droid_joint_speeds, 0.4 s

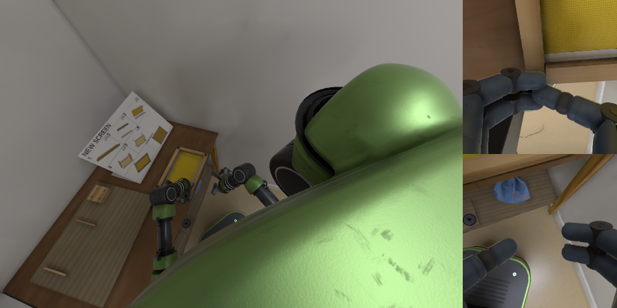R joints -3 -37 131 38 -78 55, 334 -141 876, 58 3 -82, 33 -92 20, 40, tips 0 -29 130, 12 28 130, -12 28 131. L joints -27 -13 115 23 -71 143, 370 28 840, -2 3 -100, 45 -89 -3, 0, tips 0 2 127, 12 -3 129, -12 -3 129. Torso joints 666. Base. Head -37 62. Camera 82 -39 1653, 38 -28 -88, -60 -80 0

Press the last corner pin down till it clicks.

[0.00, 0.00, 0.00, 0.00, 0.00, 0.00, 0.68, 0.000, 0.000, 0.000, 0.000, 0.000, 0.000, 0.000, 0.000, 0.000, 0.00, -0.01, -0.09, 0.02, 0.09, -0.04, 1.00, 0.000, 0.016, 0.013, 0.000, -0.011, 0.009, 0.000, -0.012, 0.007, -0.001, 0.000, 0.000, 0.000, 0.00, 0.00]
